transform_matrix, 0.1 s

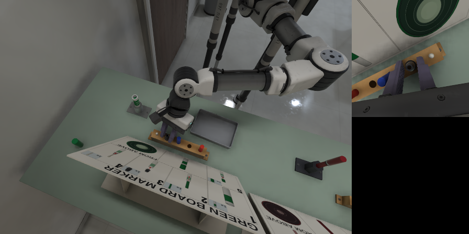R 798 -34 61, 40 -3 -92, -7 -100 0, 23. Camera 974 95 644, -39 -22 -89, -52 86 2
matrix: 0.913 -0.070 0.402 0.798 -0.063 -0.998 -0.030 -0.034 0.403 0.002 -0.915 0.061; gripper: 0.023

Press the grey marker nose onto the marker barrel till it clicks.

matrix: 0.913 -0.070 0.403 0.798 -0.063 -0.998 -0.030 -0.034 0.404 0.002 -0.915 0.061; gripper: 0.000
